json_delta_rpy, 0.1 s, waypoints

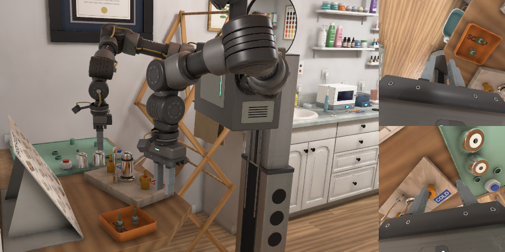R 507 -168 127, 0 0 -100, -9 -100 0, 62. L 408 359 161, 0 0 -100, 43 -90 0, 28. Base. Camera 663 1221 550, -34 -91 -24, -94 34 3

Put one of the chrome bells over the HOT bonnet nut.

{"right": {"position": {"x": 49.0, "y": -70.7, "z": -20.0}, "rotation": {"roll": 0.1, "pitch": 0.3, "yaw": 17.6}, "grip": 0.60}, "left": {"position": {"x": 0.5, "y": -0.7, "z": 0.2}, "rotation": {"roll": 0.2, "pitch": 0.0, "yaw": -0.4}, "grip": 0.26}}
